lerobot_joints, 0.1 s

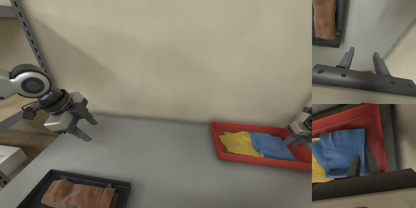R joints 67 61 -73 31 -86 66 -18, 480 -645 56, 24 -3 -97, -25 -97 -3, 21. L joints 114 52 -114 108 101 -59 -47, 477 174 212, 25 -27 -93, 95 -13 29, 50. Torso joints 417. Base. Head -6 32. Camera 129 -9 513, 85 -8 -52, -10 -100 0
{"right_j1.pos": 67.1, "right_j2.pos": 61.3, "right_j3.pos": -73.0, "right_j4.pos": 31.1, "right_j5.pos": -86.5, "right_j6.pos": 66.3, "right_j7.pos": -18.4, "right_grip.pos": 19, "left_j1.pos": 114.4, "left_j2.pos": 51.7, "left_j3.pos": -114.3, "left_j4.pos": 108.0, "left_j5.pos": 101.0, "left_j6.pos": -59.5, "left_j7.pos": -47.2, "left_grip.pos": 45, "t1.pos": 417.1, "forward.pos": 0.0, "left.pos": 0.0, "turn_left.pos": 0.0, "pan.pos": -5.7, "tilt.pos": 31.6}

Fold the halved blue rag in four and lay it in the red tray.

{"right_j1.pos": 68.5, "right_j2.pos": 63.8, "right_j3.pos": -73.3, "right_j4.pos": 35.9, "right_j5.pos": -87.5, "right_j6.pos": 67.8, "right_j7.pos": -15.5, "right_grip.pos": 19, "left_j1.pos": 114.4, "left_j2.pos": 51.7, "left_j3.pos": -114.3, "left_j4.pos": 108.0, "left_j5.pos": 101.0, "left_j6.pos": -59.5, "left_j7.pos": -47.2, "left_grip.pos": 45, "t1.pos": 417.1, "forward.pos": 0.0, "left.pos": 0.0, "turn_left.pos": 0.0, "pan.pos": -5.7, "tilt.pos": 31.6}
